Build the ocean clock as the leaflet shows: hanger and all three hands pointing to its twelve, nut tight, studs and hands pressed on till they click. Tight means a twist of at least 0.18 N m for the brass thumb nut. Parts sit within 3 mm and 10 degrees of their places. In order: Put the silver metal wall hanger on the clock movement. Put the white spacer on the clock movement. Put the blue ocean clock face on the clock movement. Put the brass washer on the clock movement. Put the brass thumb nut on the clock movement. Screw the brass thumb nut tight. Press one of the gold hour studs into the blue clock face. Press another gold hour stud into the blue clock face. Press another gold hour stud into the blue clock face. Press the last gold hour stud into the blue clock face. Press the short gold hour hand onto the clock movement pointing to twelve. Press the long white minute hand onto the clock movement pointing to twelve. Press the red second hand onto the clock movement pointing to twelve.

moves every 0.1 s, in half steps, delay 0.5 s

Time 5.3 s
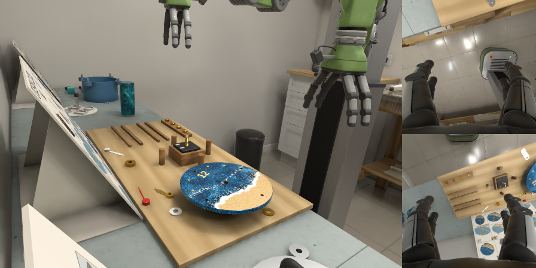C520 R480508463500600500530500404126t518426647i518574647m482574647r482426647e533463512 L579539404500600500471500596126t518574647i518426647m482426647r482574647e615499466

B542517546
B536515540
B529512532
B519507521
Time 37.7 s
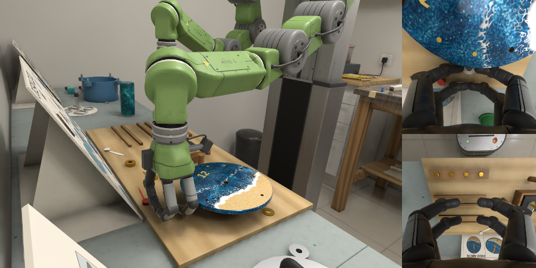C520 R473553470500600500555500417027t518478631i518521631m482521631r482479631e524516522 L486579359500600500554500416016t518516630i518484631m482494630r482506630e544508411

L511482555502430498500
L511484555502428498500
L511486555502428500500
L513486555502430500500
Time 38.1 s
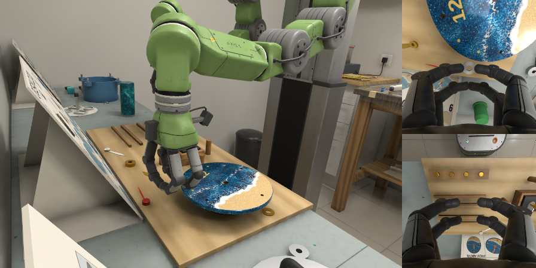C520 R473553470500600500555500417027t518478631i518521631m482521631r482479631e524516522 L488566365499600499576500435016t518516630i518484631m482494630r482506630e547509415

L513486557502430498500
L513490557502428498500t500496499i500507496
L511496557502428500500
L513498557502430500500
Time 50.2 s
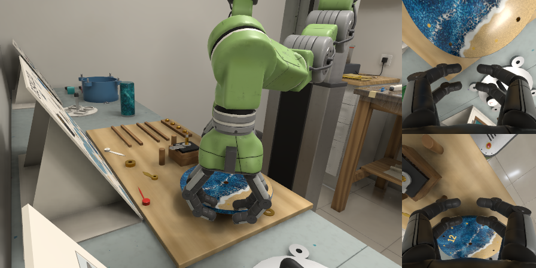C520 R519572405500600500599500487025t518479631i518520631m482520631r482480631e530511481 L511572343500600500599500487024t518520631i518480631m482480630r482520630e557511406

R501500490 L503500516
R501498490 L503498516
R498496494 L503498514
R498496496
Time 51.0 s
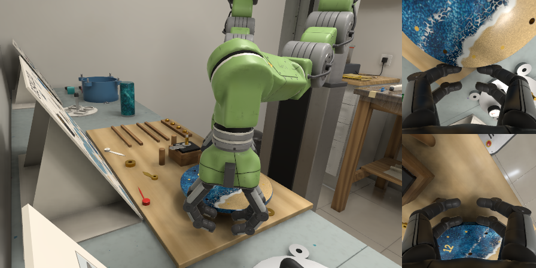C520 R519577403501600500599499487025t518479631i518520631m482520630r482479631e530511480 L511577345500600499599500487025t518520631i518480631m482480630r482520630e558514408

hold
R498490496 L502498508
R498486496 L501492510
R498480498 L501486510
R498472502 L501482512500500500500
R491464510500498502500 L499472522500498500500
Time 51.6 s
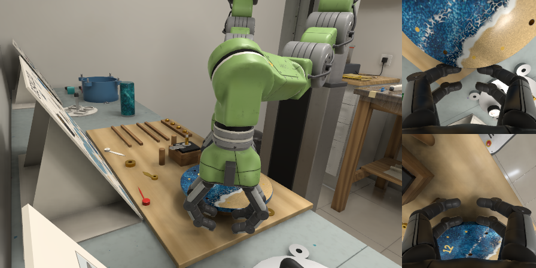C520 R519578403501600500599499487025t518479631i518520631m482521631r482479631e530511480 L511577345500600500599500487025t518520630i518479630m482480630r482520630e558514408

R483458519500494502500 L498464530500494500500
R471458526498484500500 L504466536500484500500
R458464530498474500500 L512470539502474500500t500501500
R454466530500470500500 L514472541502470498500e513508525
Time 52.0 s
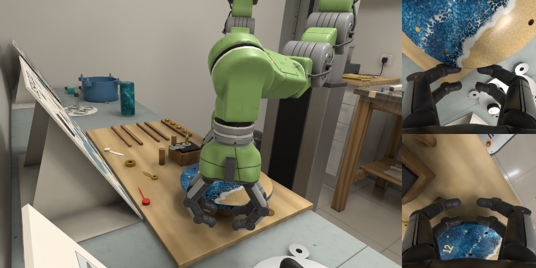C520 R518575403501600500599499487025t518479631i518520631m482521631r482479631e530511480 L511574345500600500599500487025t518520630i518479630m482480630r482520630e558514408

R454466528500468500500m500499499r500501499 L516474543500470498500i500501500e513512523
R454470528500468502500 L513476547500470500500
R454474530500470502500 L513480551502470500500
R454476530500470500500 L511484555502470500500t501500500
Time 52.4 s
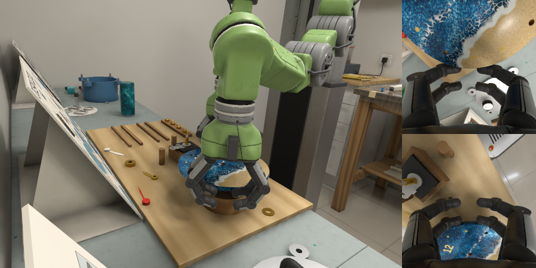C520 R511567410501600499600499501025t518479631i518520631m482521631r482479631e528511485 L512566352499600499600501502025t518521630i518479630m482480630r482520630e560514412

R454480528500468500500 L509488557502470500500
R454486528500468502500r500501500 L507492558502470500500t501499500
R457490526500468502500 L507496560502470500500i500500501
R457494524500470500500 L507498562500470498500
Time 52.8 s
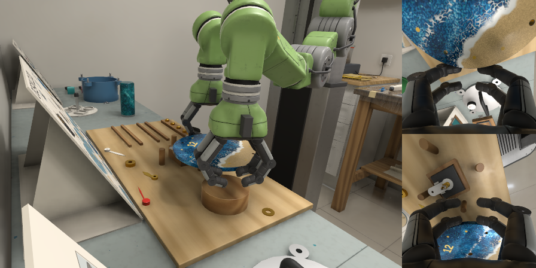C520 R501562417500600499597500524025t518479631i518520631m482521631r482479630e524509490 L515561360500600499597501525025t518521630i518480630m482480630r482520630e563516418

R459496524502470500500m500499500 L505498564500470500500t500499500
R461494524500468500500 L502498566502468500500
R461494522500468500500 L500498566502468500500i500500499
R463496520500470502500 L500498568502470500500
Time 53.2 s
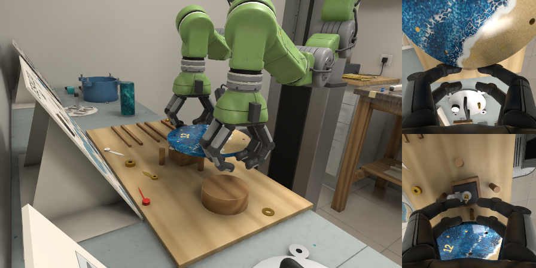C520 R491561423500600499589500546025t518479631i518520631m482521630r482479631e521507494 L518560371500600499589501546025t519521631i518480631m482480630r482520630e568517426

R465496520500470502500m500499500r500502499 L500498570502470500500t499499500
R467496518500468500500 L498498570502470500500
R467494518498470500500 L496498570500470500500
R469498524498474500500 L490500572500474500500
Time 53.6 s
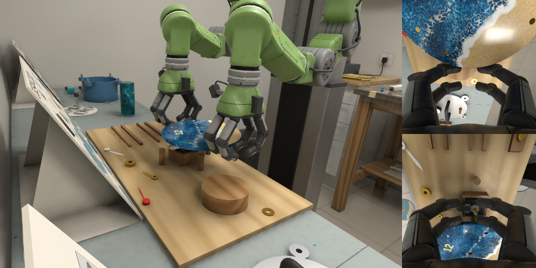C520 R482561428501600500578499563025t518479631i518520631m482520631r482479631e517506496 L519560382500600499577500563025t519521631i518480631m482480630r482520630e573517435

R472504531500478500500 L486504569502478500500i500501499
R483512527 L485514553502488502500
R493520520500496500500m500498499 L486522533t500500499
R499516510r500501499 L491514516
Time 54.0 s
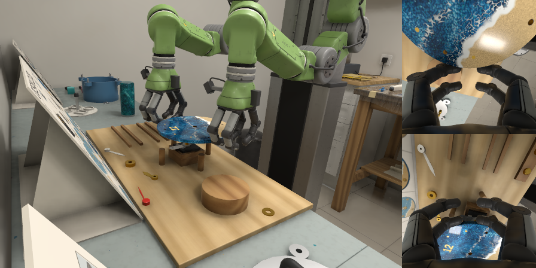C520 R472560433500600500560500580025t518479631i518520631m482521631r482480631e514505498 L519560398501600499559500580025t518520631i518479631m482480630r482520630e578516443

L494502508
hold
hold
Rm500498499 L498496504500500500500
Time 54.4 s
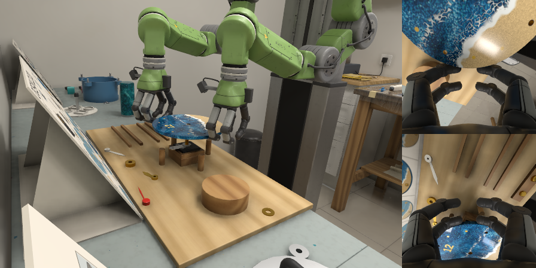C520 R468564438501600500554500584025t518479631i518520631m482521631r482480631e512506501 L517564407500600499553500585025t518520631i518479631m482480630r482520630e581517447

hold
hold
R508508498 L496508504i500501499
R508518498 L498518504t501500499e498514498
R508520498e500510498 L498518504t501500500i500501500e498518500
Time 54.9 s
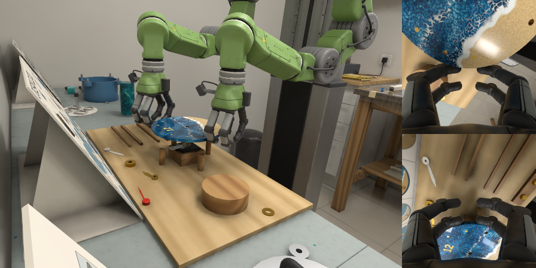C520 R468564438500600500553500584025t518479631i518520631m482520631r482480631e512506501 L517564407500600500553500585025t518520631i518479630m482480630r482520630e581517447

R508516498e502504500 L496514504e496508498
R506508498e502498498 L496508504i500501500e496504498
Re502500500 L496502504e496502498
Rm500499499
R508498500
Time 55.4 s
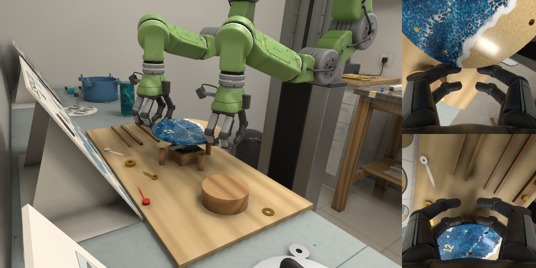C520 R468567438500600500554500584025t518479631i518520631m482520631r482480631e512508501 L517567407501600500553500585025t519520630i518480630m482480630r482520630e581520447

hold
Rr500502499
hold
hold
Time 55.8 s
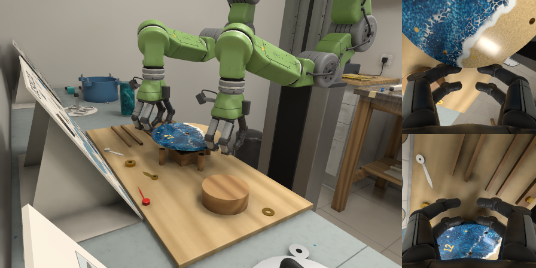C520 R468569438500600500553500584025t518479631i518520631m482520631r482479631e512508501 L517569407501600500553500585025t519521631i518480631m482480630r482520630e581520447

hold
R506498498 Lt499499499
R506502498 L494500504
R506506498 L494504504
R506508498 L496506504
R506508498 L496508504
R508508498 L496508504
R508508500 L496508504
R506510500 L496508504
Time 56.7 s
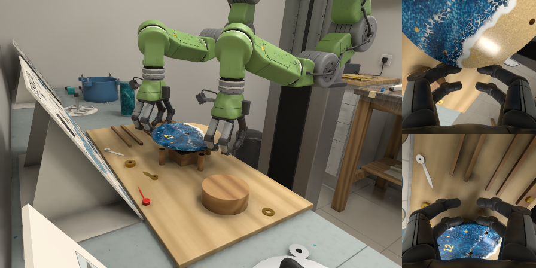C520 R468570438500600500554500584025t518479631i518520631m482521630r482480630e512509501 L517570407501600500553500585025t518520630i518480631m482480630r482520630e581521447

R506510498 L496508506
R506508498 L496508506
R506508498 L496506504t501499500
R506506498 L496504504
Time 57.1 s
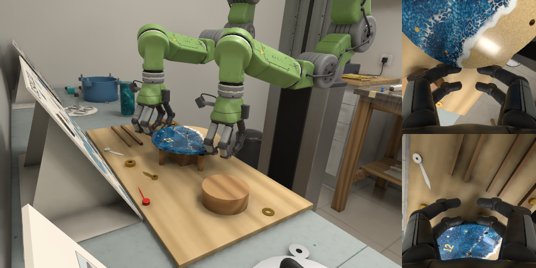C520 R468572438500600500553500585025t518479631i518520631m482521630r482480630e512510501 L517572407501600500553500585025t518520630i518480631m482480630r482520630e582522447

Rr500501500
Rm500498500
hold
hold
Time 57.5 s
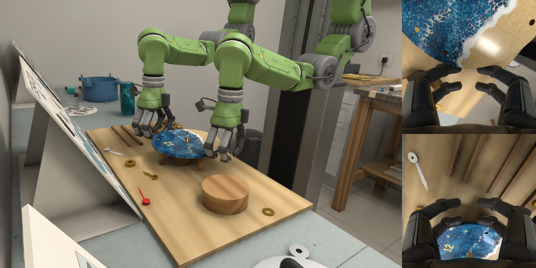C520 R468575438500600500554500584025t518479631i518520631m482521630r482480630e512511501 L517575407501600500553500585025t518520630i518480630m482480630r482520630e582522448

R504500500 L498500502
R500500504 L504498498t500500501i500500501
R494498508 L508498496
R489498509m500499501 L510500495
R492498508m500501501r500499501 L510500495
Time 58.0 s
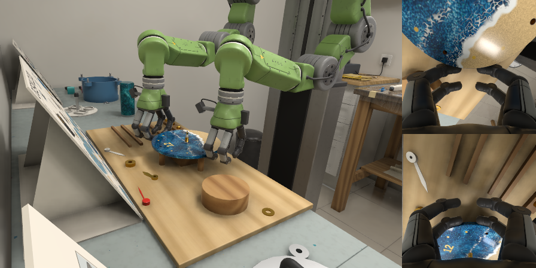C520 R468575438501600500553500585025t518479631i518520631m482521630r482480630e512511501 L517575407500600500553500585024t519520630i518480630m482480630r482520630e582523448

hold
Rm500501500r500499500 L502498502
Lt500500499
hold
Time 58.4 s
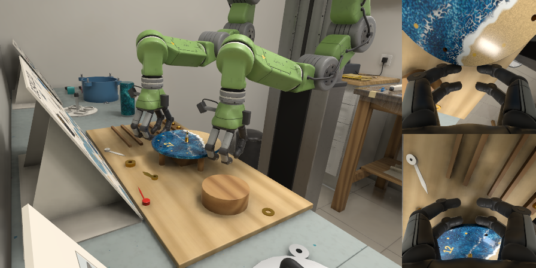C520 R466575439501600500553500585025t518479631i518520631m482519631r482481630e512511501 L519575406500600500553500585025t519520631i518480631m482480630r482520630e583523448

hold
hold
R502498500 L502500500
hold
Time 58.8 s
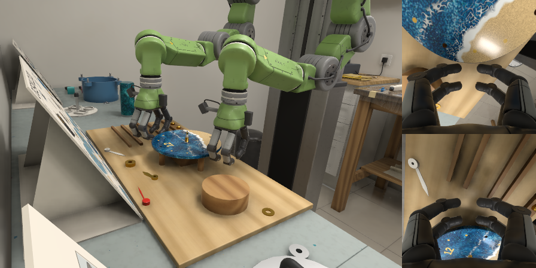C520 R466575439501600500553500585025t518479631i518520631m482520631r482480630e512511501 L519575406500600500553500585024t519520630i518480631m482480630r482520630e583523448

hold
L502496498t500501500r500501500
L509488484t500502500i500498499m500498500r500502500
L518478467500498500500
L529476445500496500500
L540480426500496500500i500499500
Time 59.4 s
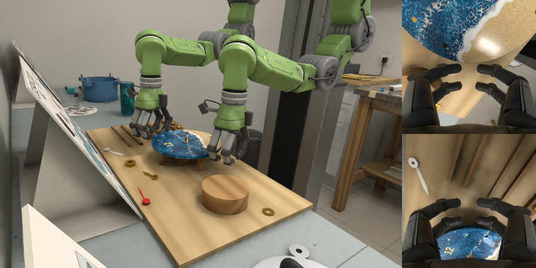C520 R466575439501600500553500585025t518479631i518520631m482520631r482480630e512510501 L519575405500600500553500585024t519520630i518480631m482480630r482520630e583523448

L545486414500496500500
L543492412498494500500
L543506414498494500500
L544518418498494500500
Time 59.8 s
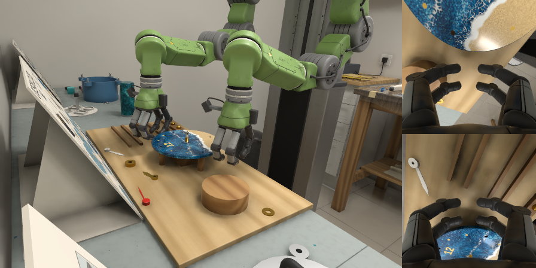C520 R466575439501600500553500585025t518479631i518520631m482520631r482480630e512510501 L524571396500600500552500586028t519522630i518478630m482478630r482522630e582521446

L538528428498496500500
L531532440498496500500
L522528455
L516520471
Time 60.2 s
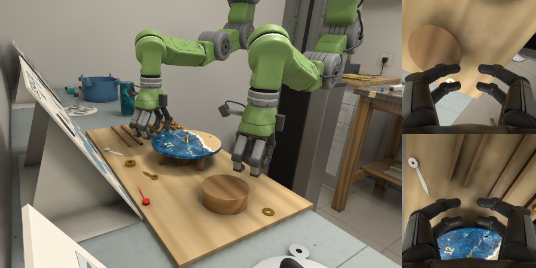C520 R466575439501600500553500585025t518479631i518520631m482520631r482480630e512511501 L532571379500600501549500587028t519522630i518478630m482478630r482522630e580521438

L509508488
hold
hold
hold
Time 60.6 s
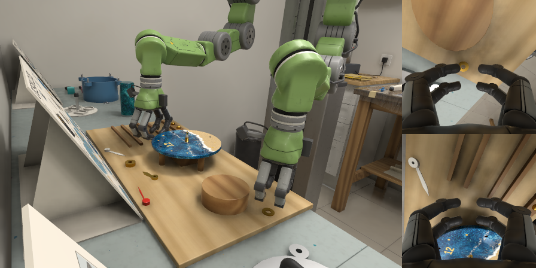C520 R466575439501600500553500585025t518479631i518520631m482520631r482480630e512511501 L539578365500600501546499589028t519522630i518478630m482478630r482522630e579522431

L500500502
L500500502
hold
hold
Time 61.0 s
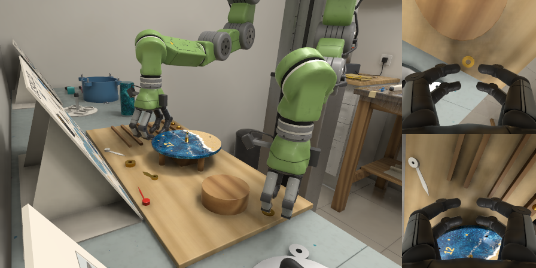C520 R466575439501600500553500585025t518479631i518520631m482520631r482480630e512511501 L540579363500600500546500589028t519522630i518478630m482478630r482522630e579522430

hold
hold
L500512502
L500524502498500498500
L500526502
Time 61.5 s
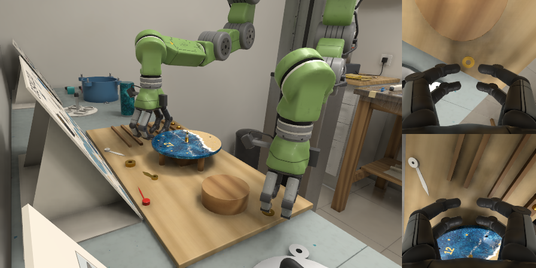C520 R466575439501600500553500585025t518479631i518520631m482520631r482480630e512511501 L540579363500600500546500589028t519522630i518478630m482478630r482522630e579523430

L500518502
L502510502
hold
hold
Lt500497500i500502500m500502500r500498500
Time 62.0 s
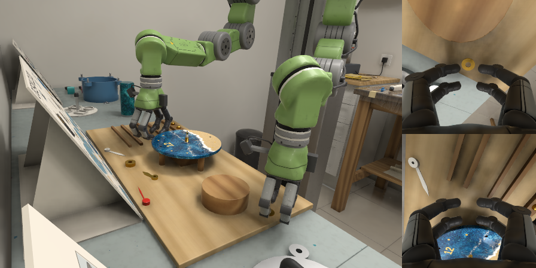C520 R466575439501600500553500585025t518479631i518520631m482520631r482480630e512511501 L540584363501600500546500589028t519522630i518478630m482478630r482522630e579524430

Lt500495500i500504500m500505500r500495500
hold
Lt500497501i500504501m500505501r500496501
Lt500498501i500504501m500505501r500496501
Li500504500m500505500r500495500
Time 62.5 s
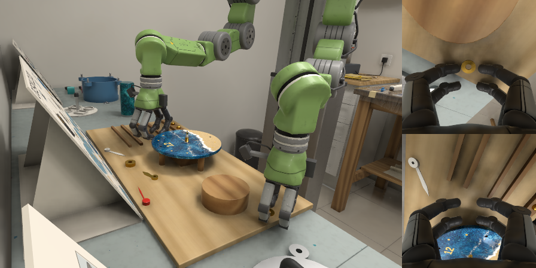C520 R466575439501600500553500585025t518479631i518520631m482520631r482480630e512511501 L540585363501600499546500589027t519521630i518478630m482478630r482522630e579524430

Lt500502500i500499500m500506500r500495500
Lm500506500r500495500
Lm500505500r500495500
Lm500506499r500495500
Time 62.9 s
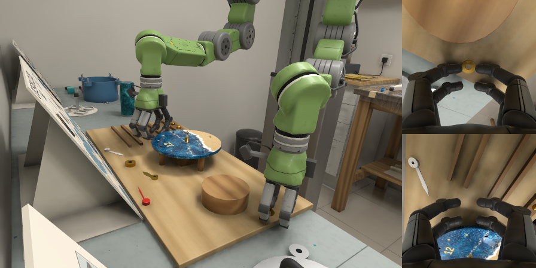C520 R466575439501600500553500585025t518479631i518520631m482520631r482480630e512510501 L540584363501600499546500589019t519517631i518482631m482484631r482517631e579524430

Lm500505499r500495500
Lm500504500r500495500
Lt500497500i500503500m500502499r500498499
Lt500494499i500506498m500505497r500495497
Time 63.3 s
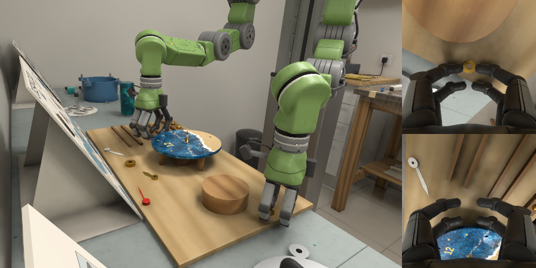C520 R466575439501600500553500585025t518479631i518520631m482520631r482480630e512511501 L540584363501600499546500589020t519518630i518482630m482490631r482511631e579524430

Li500507498
Lm500506497r500495497
Lm500505497
hold
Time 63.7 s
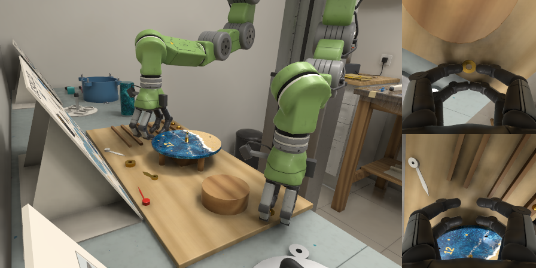C520 R466575439501600500553500585025t518479631i518520631m482520631r482480630e512511501 L540584363501600499546500589020t519518630i518482630m482494631r482507631e579524430

hold
R499488520500504500500 L500496502
R496474542500508500500 L500492502
R493462564500512500500 L500486502
R490454580500516500500 L500478504
R489450586500518500500 L495466510
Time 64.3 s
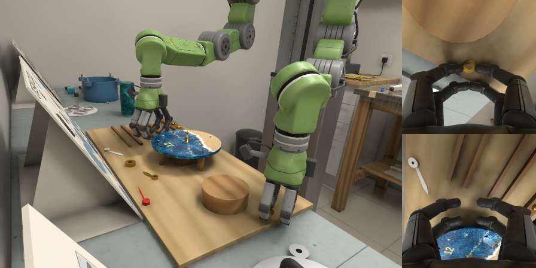C520 R466575439501600500553500585025t518479631i518520631m482520631r482480630e512510501 L540584363501600499546500589017t519516631i518483631m482495630r482507630e579524430

R489450586502518500500 L487456517500504500500
R490454580502516498500 L472446537500518500500
R490460570502514498500 L455440554500528500500
R491470552502510498500e505494518 L444442565502532500500
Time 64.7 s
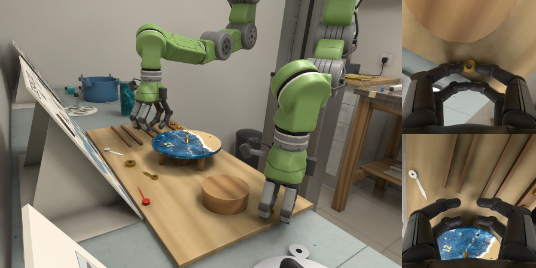C520 R464568451500600499561501579025t518479631i518520631m482520631r482480630e515510510 L540582363501600499546500589017t519516631i518483631m482495630r482507630e579523430

R494480536502506498500e501500510 L440448571502534498500
R497490518 L436460575500534498500
L434472577502534500500
R502500502 L434486581502536500500
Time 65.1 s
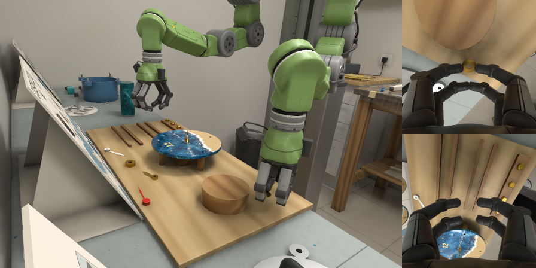C520 R462558467500600499570501571025t518479631i518520631m482520631r482480630e518507519 L534571370500600499556501583017t519516631i518483631m482495630r482507630e578520434

L432494580502536500500
L432500580502534500500
L432500580502534502500
L438500577502532502500
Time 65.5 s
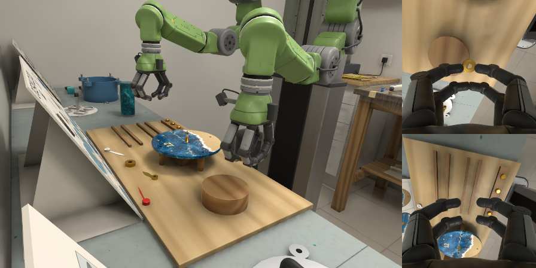C520 R461555472501600499572500570025t518479631i518520631m482520631r482480630e519507521 L520562386501600499575500566017t519516631i518483631m482495630r482507630e575515438

L446500567500526500500
L459500550500518500500
L472498533502510502500
L487498517
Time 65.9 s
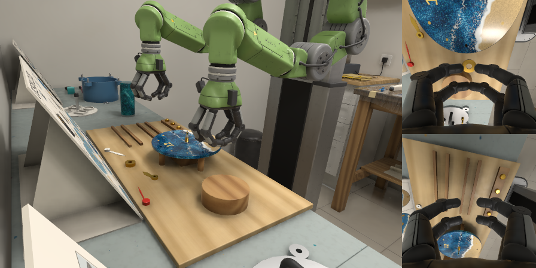C520 R461555472501600500572500570025t518479631i518520631m482520631r482480630e519507521 L507561401501600498588500547017t519516631i518483631m482495630r482507630e570514442

hold
hold
hold
hold
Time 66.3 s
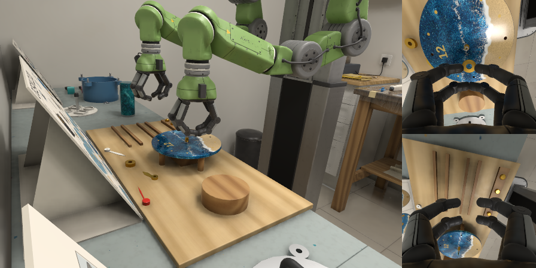C520 R460555472501600500572500570025t518479631i518520631m482520631r482480630e519507521 L495562414501600498595500530017t519516631i518483631m482495630r482507630e565513443

hold
hold
hold
hold
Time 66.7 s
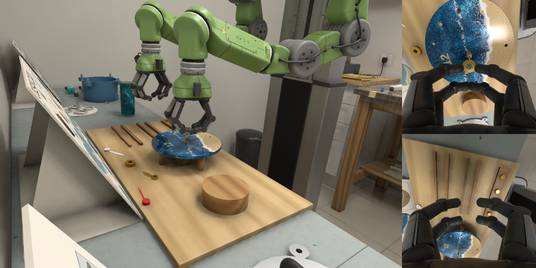C520 R461555472501600500572500570025t518479631i518520631m482520631r482480630e519507521 L494562415500600499595500530017t519516631i518483631m482495630r482507630e565513443

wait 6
L500500506
L499502510
L499502512
L499502512
L500508508t500495497
L500514504
L500516502
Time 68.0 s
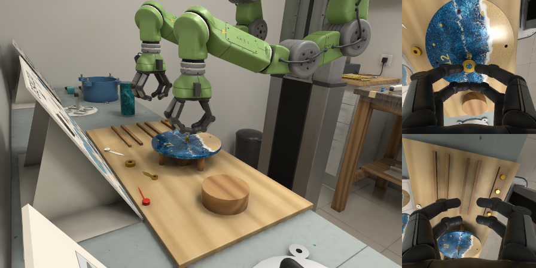C520 R461555472501600500572500570025t518479631i518520631m482520631r482480630e519507521 L494562416500600499595500530017t519516631i518483631m482495630r482507630e565513444

L502516500
L502512500500500502500
L502508500
L502506502
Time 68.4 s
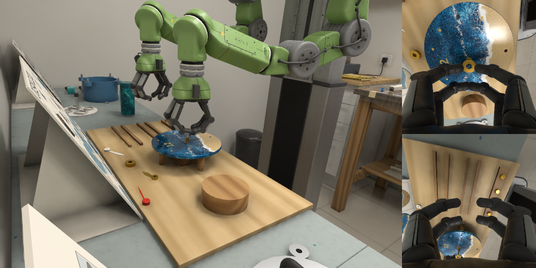C520 R461555472501600500572500570025t518479631i518520631m482520631r482480630e519507521 L494564418500600499595500530017t519516631i518483631m482495630r482507630e565514444

L502504502
L502504500
L502506500
L502514500
